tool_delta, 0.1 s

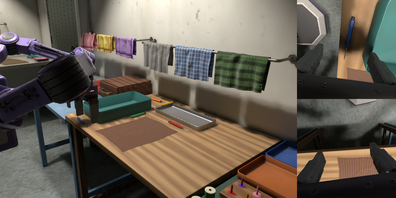R -234 363 890, 0 100 0, -70 0 72, 94. L -353 427 1217, 2 100 -5, 83 1 55, 94. Base. Camera 536, 0 32 95, 100 1 0

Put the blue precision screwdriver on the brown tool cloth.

R500500500 L511504497498506500500
